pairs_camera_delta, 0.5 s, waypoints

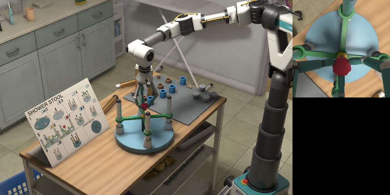R -9 40 2149, 0 85 53, -96 -15 23, 33, tips 0 -21 197, 19 12 198, -21 12 198. Base. Camera 1383, 0 -84 -54

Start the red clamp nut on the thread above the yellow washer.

position x=-1 y=+8 z=+3 rotation rx=+0.0 ry=-0.1 rz=-0.3 grip=+6 thumb thumb_x=+0 thumb_y=+34 thumb_z=-13 index index_x=-47 index_y=-26 index_z=-26 middle middle_x=+48 middle_y=-28 middle_z=-27 | base forward=+0 left=+0 turn_left=+0.0
